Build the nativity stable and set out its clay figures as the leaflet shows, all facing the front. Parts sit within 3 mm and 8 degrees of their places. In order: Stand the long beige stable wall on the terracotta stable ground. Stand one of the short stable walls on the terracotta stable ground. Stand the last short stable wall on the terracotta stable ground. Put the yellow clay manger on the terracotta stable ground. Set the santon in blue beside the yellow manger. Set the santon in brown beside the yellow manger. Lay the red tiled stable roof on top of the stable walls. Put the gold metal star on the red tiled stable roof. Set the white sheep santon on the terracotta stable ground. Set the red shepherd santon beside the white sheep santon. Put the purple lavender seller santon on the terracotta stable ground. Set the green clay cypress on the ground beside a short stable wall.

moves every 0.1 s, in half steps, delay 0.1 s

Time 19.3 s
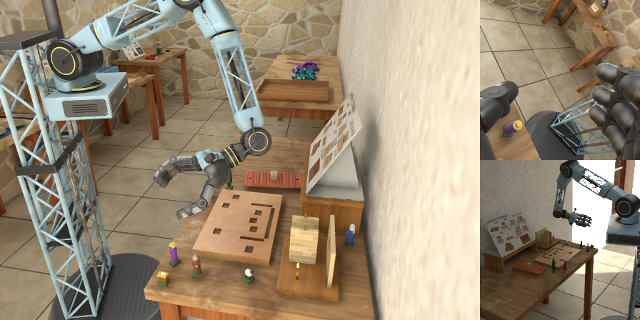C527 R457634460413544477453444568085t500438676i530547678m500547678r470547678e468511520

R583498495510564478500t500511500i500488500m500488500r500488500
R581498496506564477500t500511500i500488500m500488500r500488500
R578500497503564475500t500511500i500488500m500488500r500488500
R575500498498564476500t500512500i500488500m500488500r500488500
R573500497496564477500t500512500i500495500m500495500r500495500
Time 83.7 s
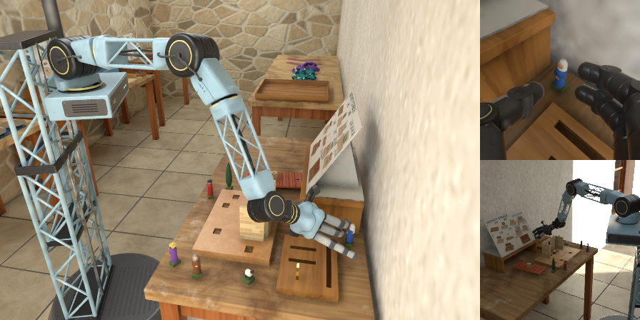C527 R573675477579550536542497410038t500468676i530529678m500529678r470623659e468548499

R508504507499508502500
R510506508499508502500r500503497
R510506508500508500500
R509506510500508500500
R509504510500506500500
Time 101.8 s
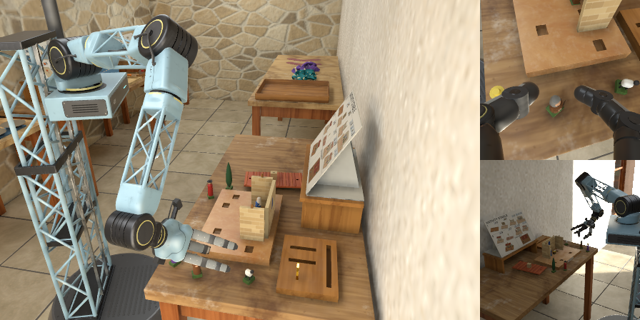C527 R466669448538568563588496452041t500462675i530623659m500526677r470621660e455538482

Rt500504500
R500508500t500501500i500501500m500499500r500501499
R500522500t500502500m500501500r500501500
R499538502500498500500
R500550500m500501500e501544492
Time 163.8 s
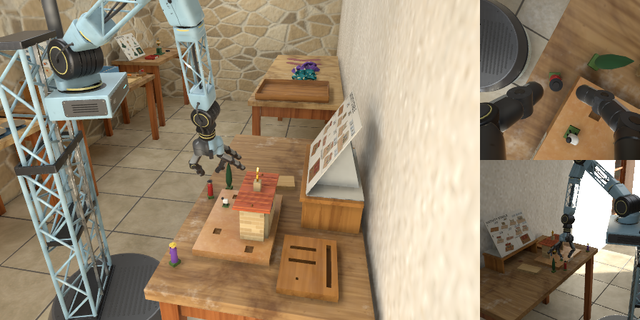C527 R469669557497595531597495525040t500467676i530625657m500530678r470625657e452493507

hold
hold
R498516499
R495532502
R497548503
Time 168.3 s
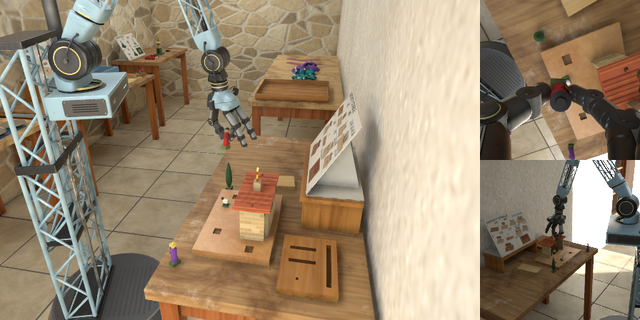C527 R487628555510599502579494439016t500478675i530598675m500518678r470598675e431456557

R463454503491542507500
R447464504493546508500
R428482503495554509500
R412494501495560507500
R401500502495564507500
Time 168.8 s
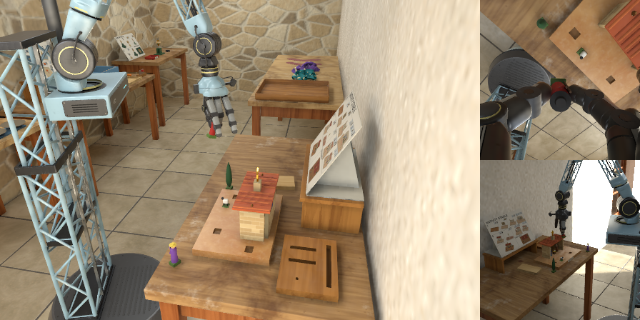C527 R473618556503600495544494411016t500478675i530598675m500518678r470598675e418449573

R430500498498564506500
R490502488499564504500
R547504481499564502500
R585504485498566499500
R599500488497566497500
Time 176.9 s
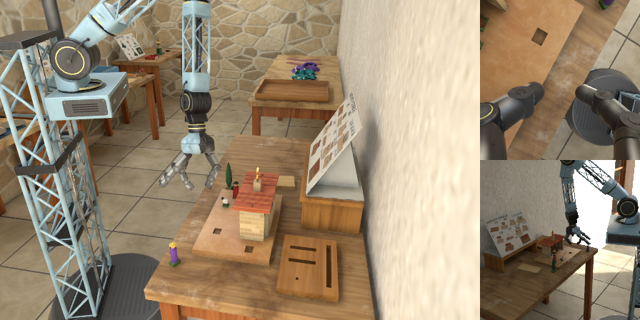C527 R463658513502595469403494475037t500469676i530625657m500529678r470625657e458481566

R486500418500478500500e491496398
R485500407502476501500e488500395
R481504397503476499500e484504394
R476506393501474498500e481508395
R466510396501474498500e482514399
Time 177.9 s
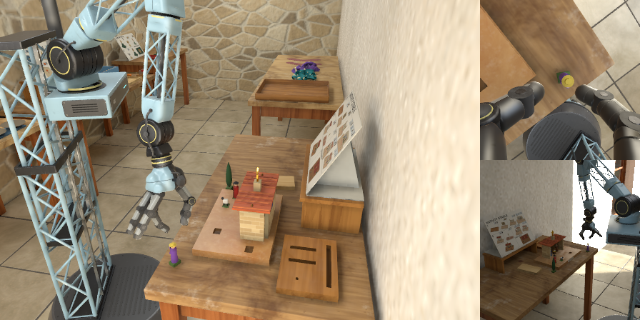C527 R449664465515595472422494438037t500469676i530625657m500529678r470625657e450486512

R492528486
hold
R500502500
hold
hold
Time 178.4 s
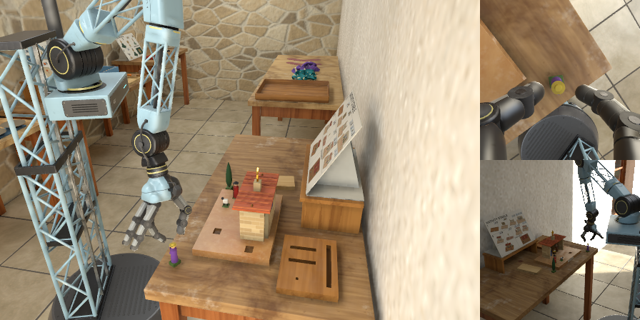C527 R447669462516595472423495437037t500469676i530625657m500529678r470625657e451492506

R500516500
R500534500
R502548501
R502556501
R499552502e528554493
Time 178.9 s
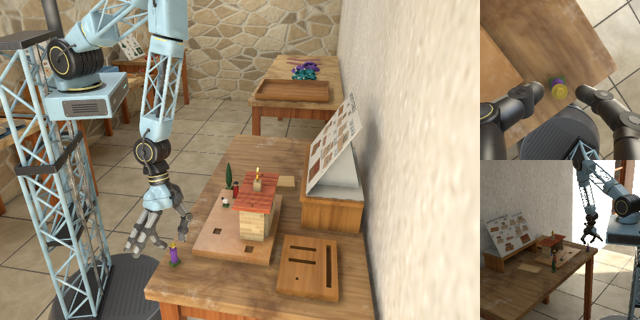C527 R448677462516595472423494437037t500469676i530625657m500529678r470625657e454498504

R500540500500500500500e524544498
R500526500
R499518502
hold
R500502500
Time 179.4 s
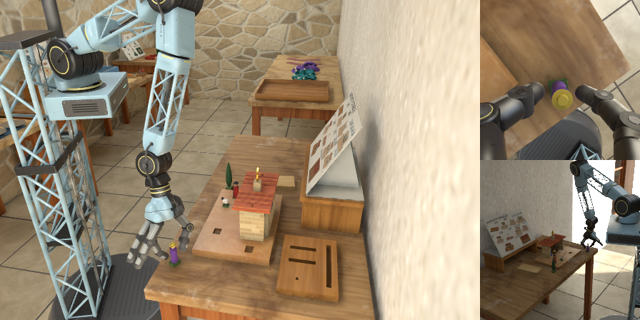C527 R447686462515595473423494437037t500469676i530625657m500529678r470625657e460509503

R500500500
Rt500503500m500496500
Rt500507500m500492500
Rt500510500m500489500
Rt500512500m500489500
Rt500502499i500499501m500496498r500499501
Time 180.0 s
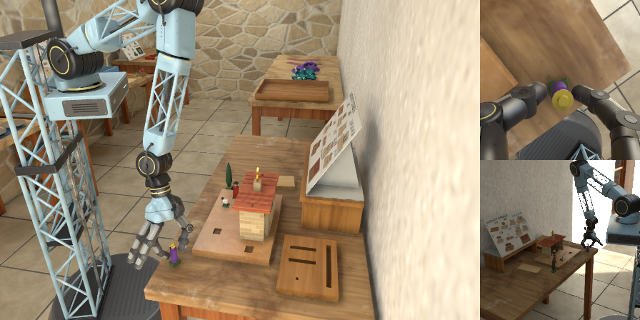C527 R447686462516595473423494437026t500474676i530625657m500523679r470625657e460509503

Rt500505498i500496503m500491496r500495504
Rt500507497i500493506m500486494r500493506
Rt500509497i500493506m500486495r500493506
Ri500492506r500492506
Ri500492506r500492506
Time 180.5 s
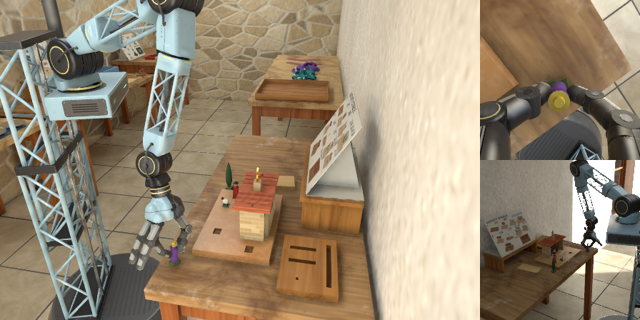C527 R447686462516595473423494437016t500478675i530618663m500518677r470618663e460509503

Ri500492506r500492506
Ri500492505r500492505
Ri500492505r500492505
R501490503r500492505
R504474506i500493504r500492504
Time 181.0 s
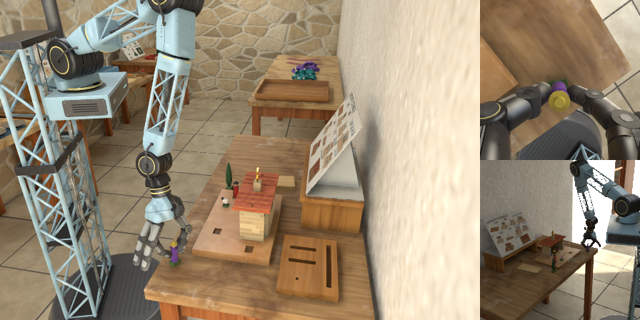C527 R447686462515595473423494437016t500478675i530606671m500518677r470606671e459509503

R515462516500494500500
R529456532500486500500
R543460546500480500500i500497501r500495502
R556466557500474500500
R560472563502470501500i500497501m500488496e506468558
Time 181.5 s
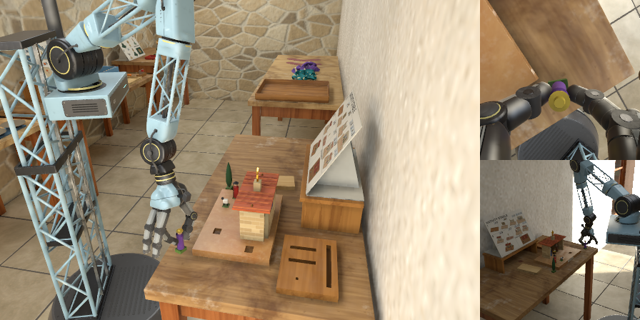C527 R455676470519595474431494428016t500478675i530599675m500518677r470597675e458497513

R561476565502470501500i500496501e507474556
R563482566501470498500
R563488566501470498500
R559500558501474498500
R548516548501482498500
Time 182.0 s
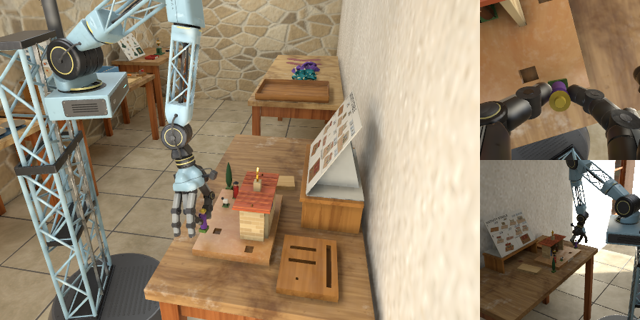C527 R472671488525595481453495412016t500478675i530594676m500518677r470595676e461493527

R531528533502488501500
R515532516
R504524506
R501510503
hold
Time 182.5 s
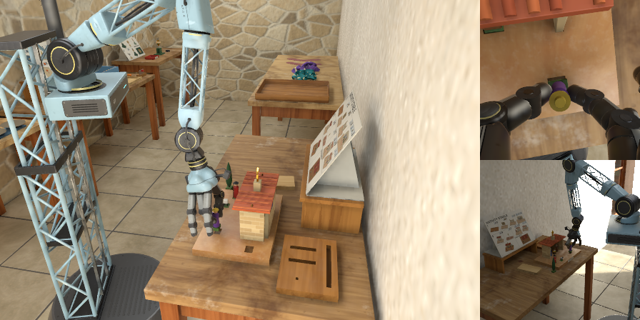C527 R478677494526595484460495409016t500478675i530594676m500518677r470595676e465499529

hold
hold
R500502500
R500502500501502498500
R500506500
R500508500
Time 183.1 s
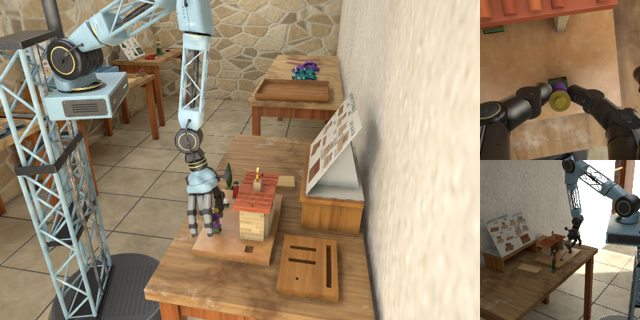C527 R478678494527595484459496409016t500478675i530594676m500518677r470595676e465500528

R500510500
R500510500e508512507
R500510500
R500510500
R500510500
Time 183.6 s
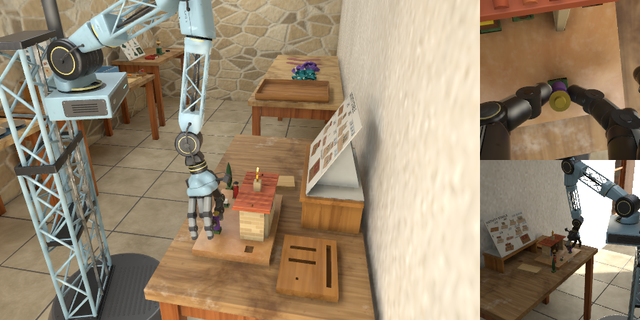C527 R479681494527595484459496409016t500478675i530594676m500518677r470595676e467503529

R498512499
R500512500
R500510500
R500500500
hold
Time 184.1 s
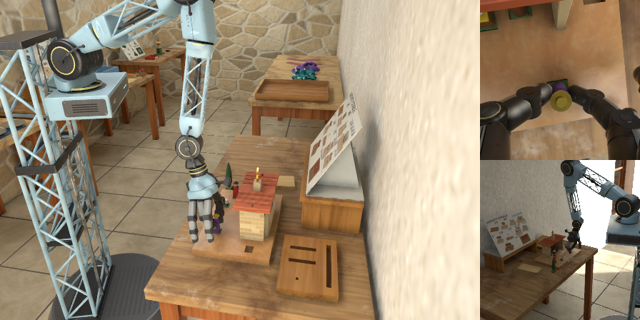C527 R478683494527595484459496409016t500479675i530594676m500518677r470595676e468505528

R500500500
hold
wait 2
Rt500507498m500489497
Rt500503499m500495499
Rt500499500m500500499
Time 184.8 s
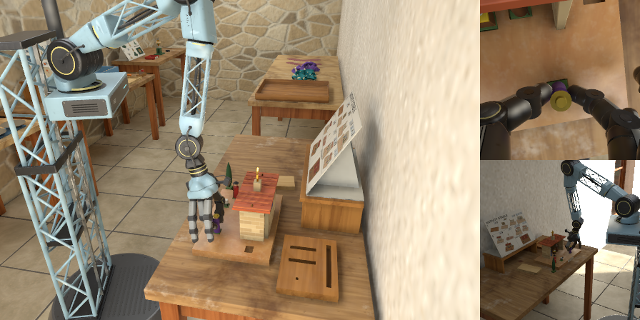C527 R478683494527595484459496409016t500479675i530594676m500518678r470595676e468504528

Rm500501500
Rt500499500
Rt500499500m500501500
Rt500497500i500502499m500502500r500502499
Rt500496500m500504500
Rm500503500
Rt500498500i500513493m500503500r500514493
Ri500516491r500520488
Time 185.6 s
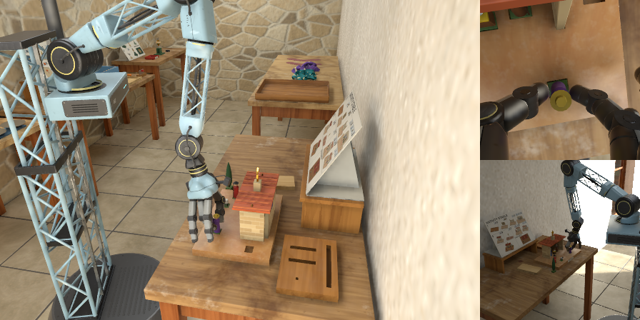C527 R478683494527595484459496409026t500474675i530596675m500523678r470597675e468505528

Ri500521487r500519488
Ri500514491m500501500r500515489
Ri500510493r500511492
Ri500507495r500507494
R499492502i500506495r500504497
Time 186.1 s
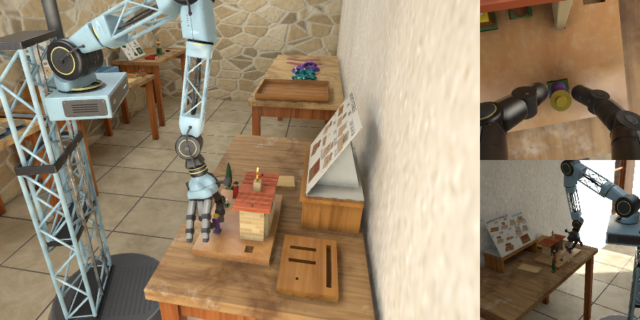C527 R478683494527595484459496409028t500473675i530618662m500525678r470621660e468505528

R499484502
R500468504
R500452506
R502434518500490500500
R502424535500480500500t500498501m500502500
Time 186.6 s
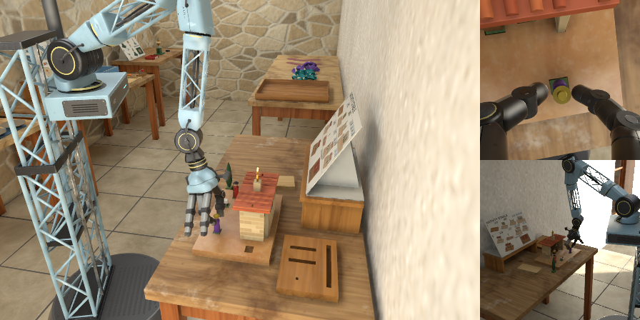C527 R478674495527595484460496409028t500473675i530624657m500525678r470625657e462494530

R504428557499466497500t500495501m500505500e461430535
R506440577499454497500t500493500m500506500e468442541
R510454589499448497500t500494500m500505500e473450539
R510462593501444498500e476460531
R509470597501440498500
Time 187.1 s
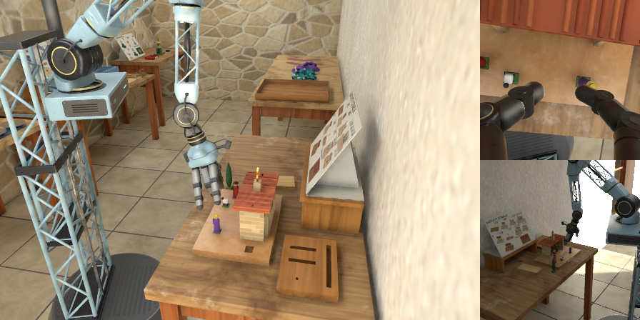C527 R480659512533594493492495400039t500468676i530624657m500530678r470625657e455480539

R508474599501440496500
R510476600503440497500
R510480600503438497500e483480511
R511482598503438497500
R511486602503440497500
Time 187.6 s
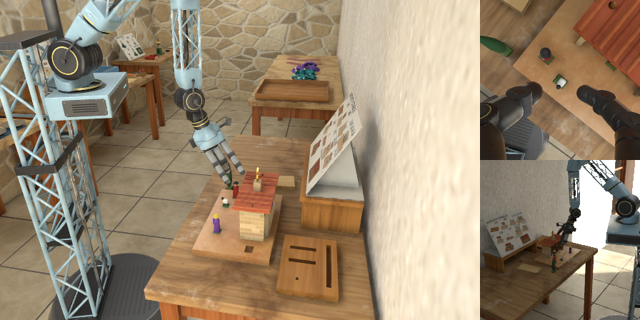C527 R483651542534593514552494415042t500466676i530624657m500531678r470625657e449472547

R512492600503444497500
R510500600503448499500e507506511
R510514589504456500500e518516515
R509526574504466500500e528528517
R507532545503482499500e530532516
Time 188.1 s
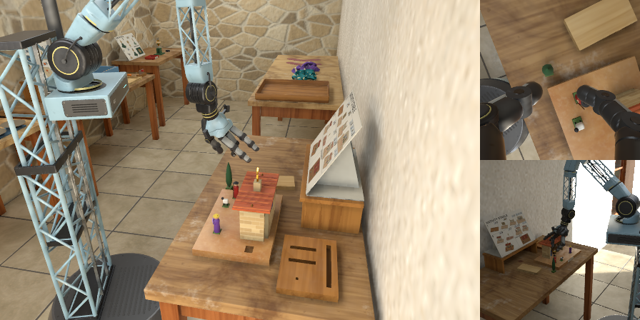C527 R486651568525592530585494448042t500466676i530624657m500531678r470625657e452475552

R502532522e528530517
R501522509e519522511
R501508503e507508505
R499502497500500500500e500502500
R499500497
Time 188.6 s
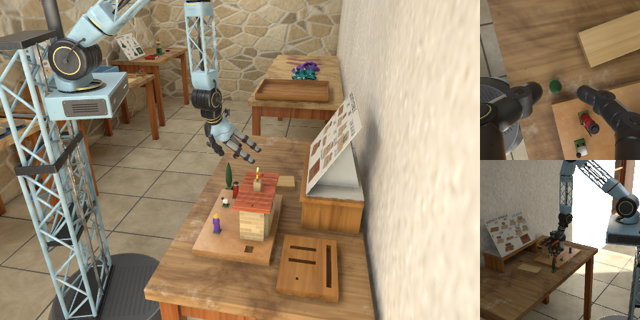C527 R486657573523592532588494453042t500466676i530624657m500531678r470625657e456479554

R500500500
hold
hold
R500514500
R497532501
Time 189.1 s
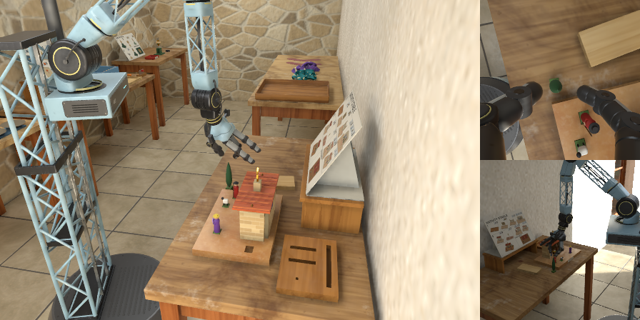C527 R486657573523592532588494453042t500466676i530624657m500531678r470625657e457480555

R497550501
R499558502500502500500
R500562500e542562524
R500560500e539560521
R500552500e532552518
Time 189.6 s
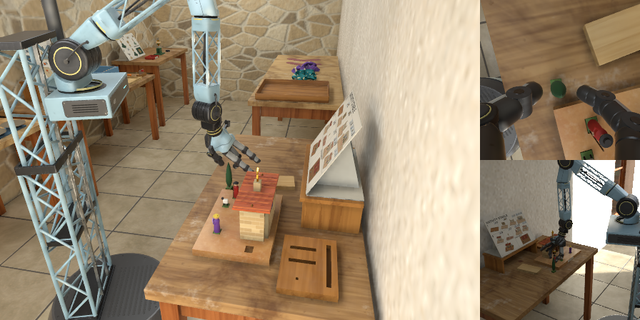C527 R486670573523592532588495452042t500466676i530624657m500531678r470625657e465492558

R500540500e523542517
R498526499e515528512
R498518499e510518508
Re504510506
hold
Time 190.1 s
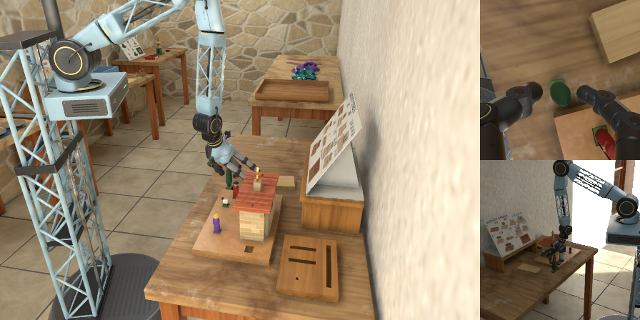C527 R486680573523592532588494452042t500466676i530624657m500531678r470625657e471502561

hold
Rt500502500m500498500
Rt500505500m500495500
Rt500509500m500491500
Rt500511500m500489500
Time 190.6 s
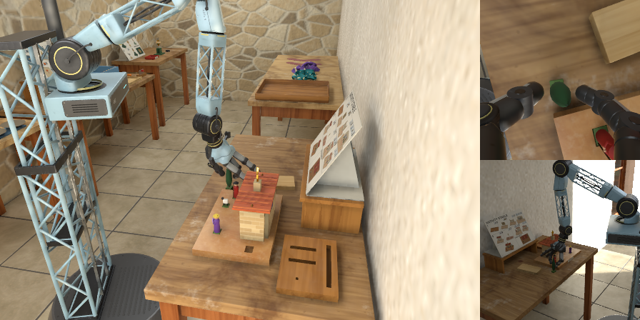C527 R486680573523592532588494452037t500469676i530624657m500529678r470625657e471502561

Rt500502500m500498500
Rt500504499i500498502m500494498r500499501
Rt500507498i500495504m500489496r500495504
Rt500511497i500493506m500484495r500492507
Ri500492506r500492507
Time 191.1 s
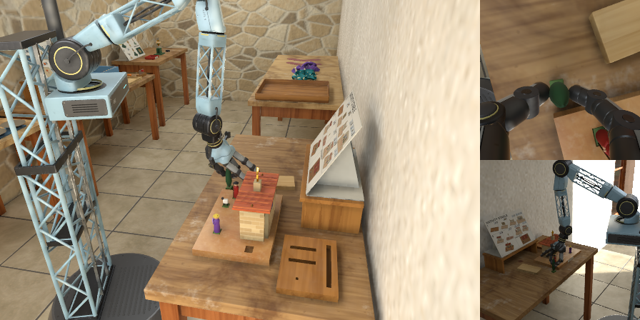C527 R486680573523592532588494452020t500476675i530620660m500520677r470620661e471502561

R500500500i500492506r500492506
Ri500492506r500492506
Ri500492505r500492505
Ri500492505r500492505
R500496500i500492505r500493504
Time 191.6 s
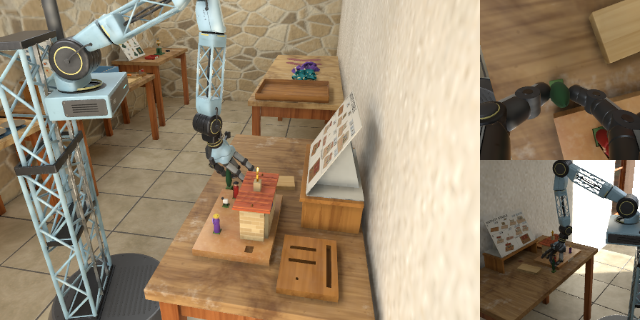C527 R486680573523592532588494452019t500477675i530608669m500520677r470608670e471502561

R500480500i500492505r500493504
R500458500497500501500i500492504r500493504
R500432500493500502500i500491504r500494503
R499416502488498504500e442410517
R500406504483498505500i500496502r500497501e429400525
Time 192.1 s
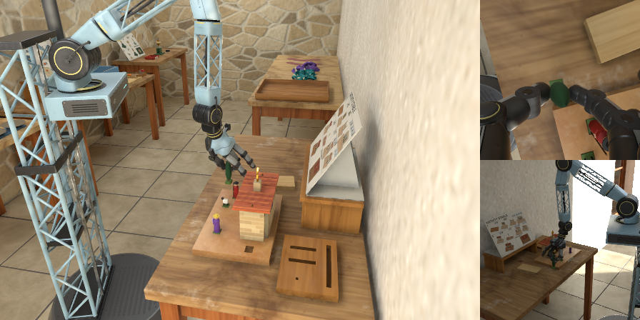C527 R486670573523593528588493452019t500477675i530598674m500520677r470600674e466493561

R501402503483498505500r500497501e421400505
R500422500486498503500r500496501e434424482
R501450498490500503500e458454474
R502468501494500504500e473470469
R502470501495500502500e476476461
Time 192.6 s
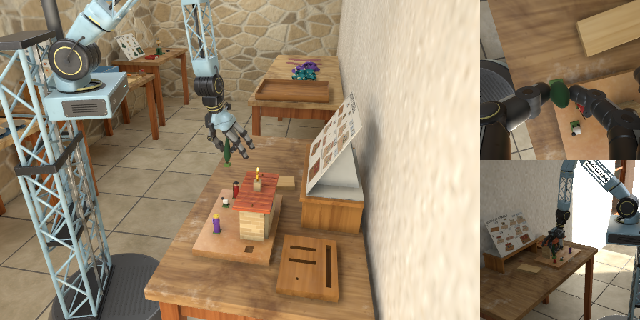C527 R486649573519597517588491454019t500477675i530595676m500520677r470594676e448470560

R501470498495500502500e474478450
R501470498495500502500e474482437
R503470499495498502500e475486423
R502468494495498502500e476490414
R501464485495498502500e472490409
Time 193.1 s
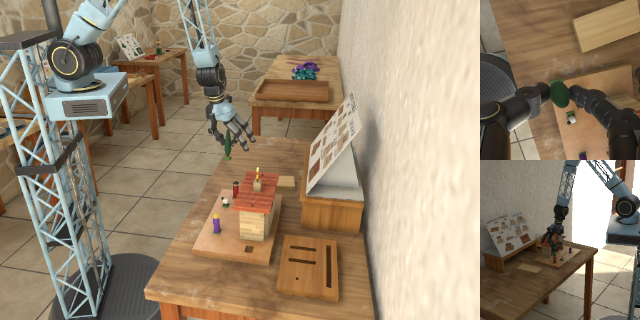C527 R486642572517598512589490455019t500477675i530595676m500520677r470594676e442465545

R505462476493500502500e468490424
R505466474493500502500e472490449
R506468479493500502500e471486468
R508470462492498504500e473488469
R514476428490498505500e477496457
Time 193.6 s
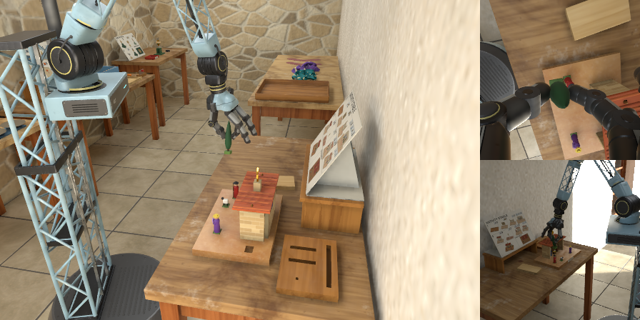C527 R488633566516599505589488456019t500477675i530595676m500520677r470594676e435462534

R520484401488500504500e481502448
R523494393488500504500e486508446
R522500395489498502500e490514447
R520500394490498503500
R521498391
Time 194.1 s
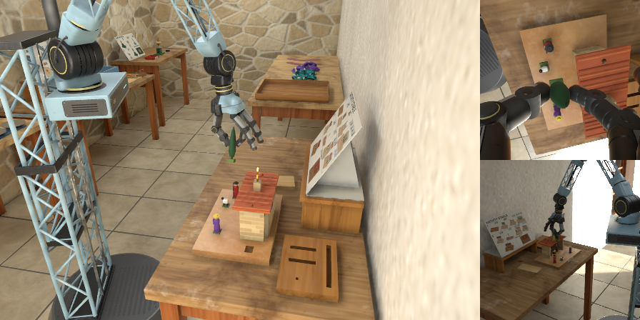C527 R493630539513599495590487459019t500477675i530595676m500520677r470594676e430463520

R521498391
R521500392500500500500e475524424
R521500391503498499500
R521500391507498498500
R519500392510500497500e468528431
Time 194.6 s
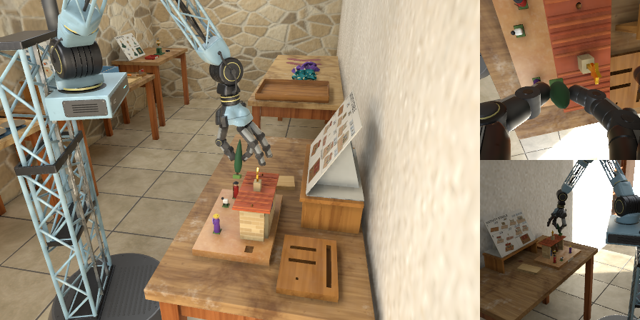C527 R498630510512599496591488460019t500477675i530595676m500520677r470594676e423469500

R520500394512500496500e468528437
R520500394515498495500e467536432
R519508392517498495500
R519528396517500495500
R516552410517500494500
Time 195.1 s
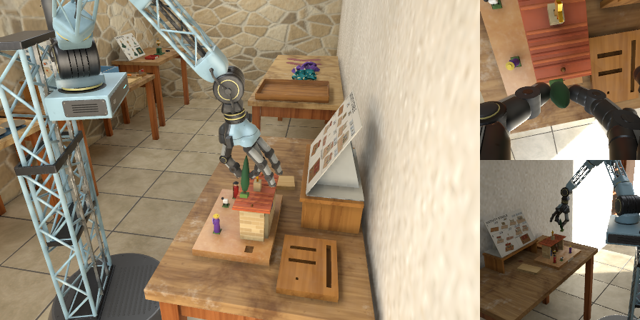C527 R504632481514598510591491459019t500477675i530595676m500520677r470594676e414479479

R512576438519500494500e487596420
R505594463519500494500e505594440
R503604486517500494500e506600445
R500606496517500494500e504598450
R496594499515500495500e501592458
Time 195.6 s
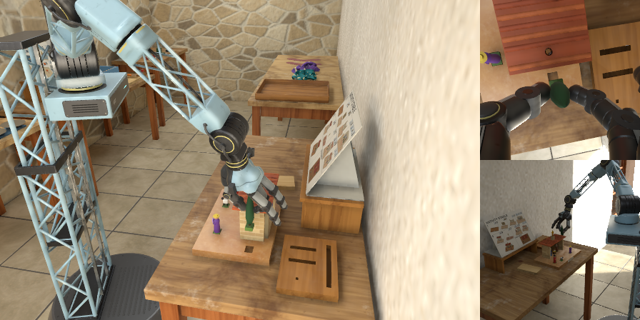C527 R506655469518594527591494459019t500477675i530595676m500520677r470594676e411506459

R498576499510500495500
R499556504
R499538504
R501518503
hold
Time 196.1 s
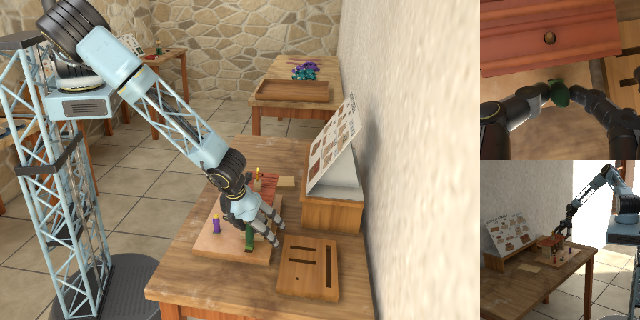C527 R506672469521592534591495458019t500477675i530595676m500520677r470594676e412525451

R500498500500500500500
hold
hold
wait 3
R499498502
hold
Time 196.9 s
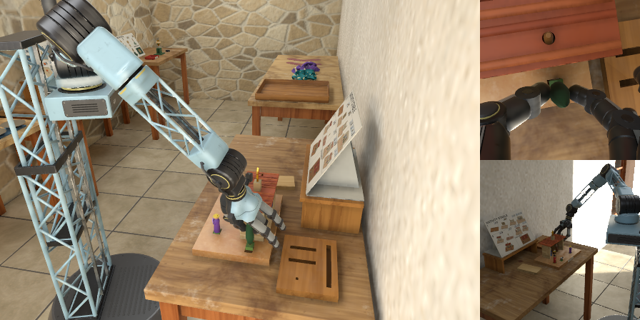C527 R506672469521592534591495458019t500477675i530595676m500520677r470594676e412525451

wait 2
R498500499
R496502500
R495506502
R497508501
R500508500
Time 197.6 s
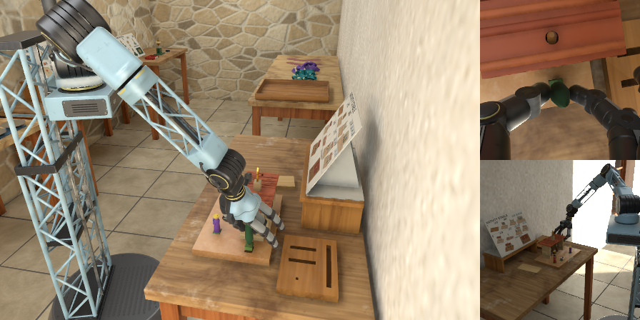C527 R505672470521592534591495458019t500477675i530595676m500520677r470594676e412525451

R500510500
R499510502
R499510502
R500508500
R500508500
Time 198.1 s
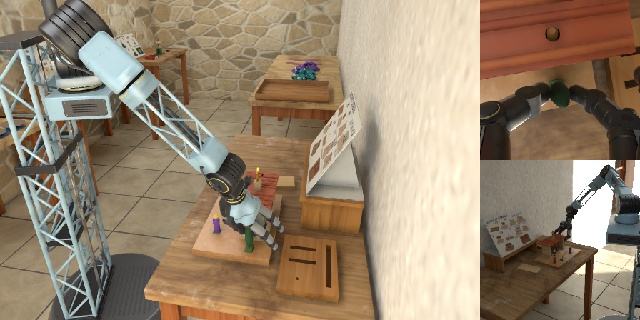C527 R505675470521592534591495458019t500477675i530595676m500520677r470594676e413527451

R500508500
R498510499
R498508499
R500498500
hold
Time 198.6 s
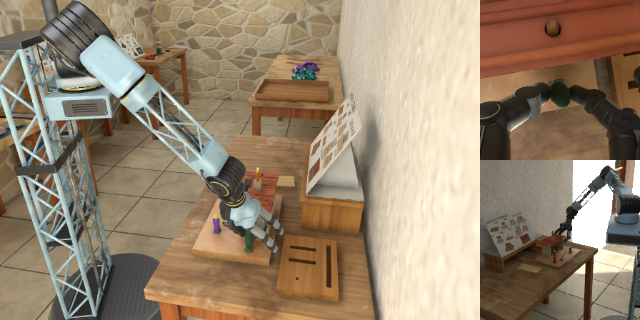C527 R505677470521592534591495458019t500477675i530595676m500520677r470594676e413528451

R500500500
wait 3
Rt500507498
Rt500503499m500494498
Rt500499500m500501500
hold
Rt500499500m500501500
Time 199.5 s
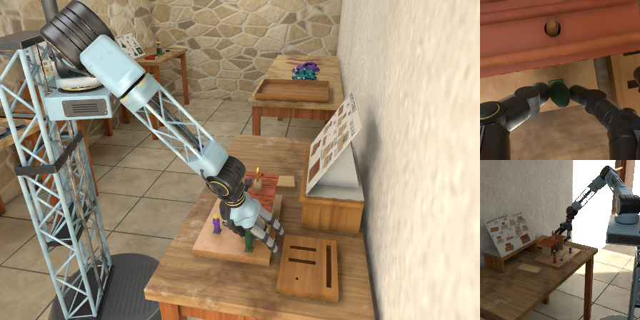C527 R505677470521592534591495458022t500476676i530595676m500521678r470594676e413528451

Rt500499500
Rt500498500i500502499m500502500r500502499
Rt500495500m500505500
Rt500496500
Ri500512494m500503500r500512494
Ri500520489r500516491
Ri500520488r500521488
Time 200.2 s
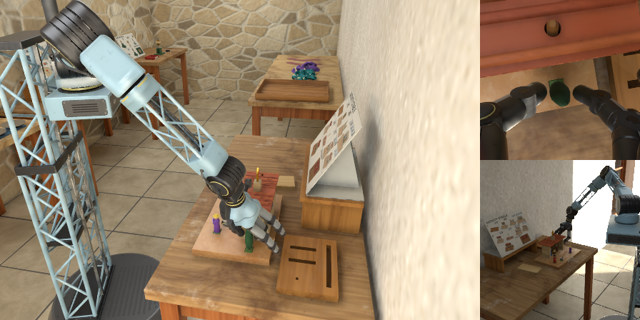C527 R505677470521592534591495458032t500471676i530606671m500526678r470604671e413528451

Ri500516489r500514491
Ri500510492m500501500r500511492
Ri500507494r500508493
R500492500
R500480500
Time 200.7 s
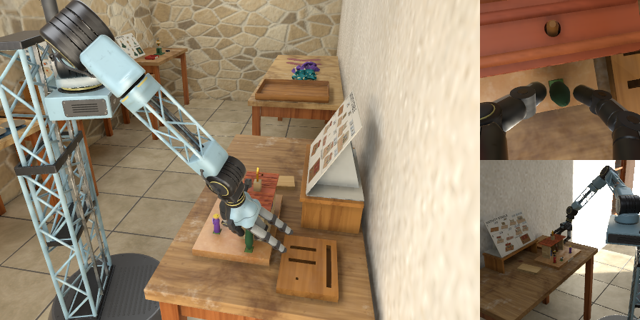C527 R505677470521592534591495458032t500471676i530623659m500527678r470622659e413528451

R499460502
R499440502i500501499r500501499
R497420497
R491404495
R480402484
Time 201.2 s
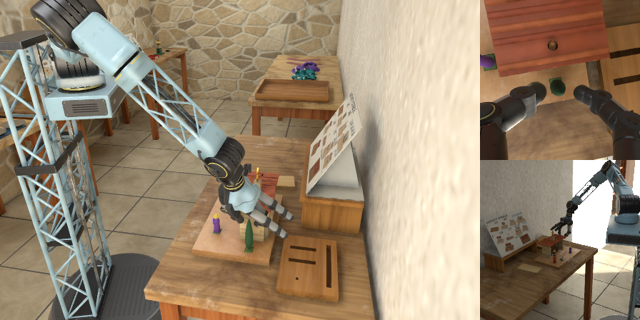C527 R505661469521592533591495458033t500471676i530624657m500527678r470624657e410518453

R465410474t500499500m500501500e442442502
R452418463t500495500m500504500
R444424456t500492500m500508500
R446434456t500489500m500510500
R450448462t500488500m500511500
